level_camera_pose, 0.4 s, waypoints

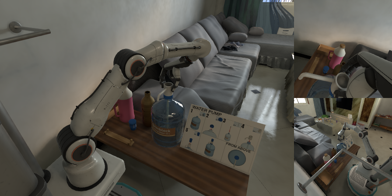R 105 520 921, -17 98 -13, -67 -2 74, 47, tips 23 31 176, 34 98 178, 9 99 177, -14 61 79, -31 59 72. Camera 1415, -2 54 84, 100 5 0
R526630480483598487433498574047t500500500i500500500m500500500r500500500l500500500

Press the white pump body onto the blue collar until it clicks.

R526632480483598486433499574032t502543486i497478494m498479492l501500500
